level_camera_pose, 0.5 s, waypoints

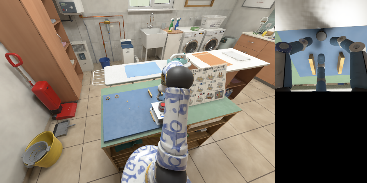R 199 617 585, 0 100 0, -94 0 33, 43, tips 0 -30 147, 26 15 147, -25 15 146. Base. Camera 685, 0 68 73, 100 0 0
R550654396500600500406500533043t500500500i500500500m500500500 B500500500

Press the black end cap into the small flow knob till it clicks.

R550662396501600500406501533043t500501500i499500500m501500500
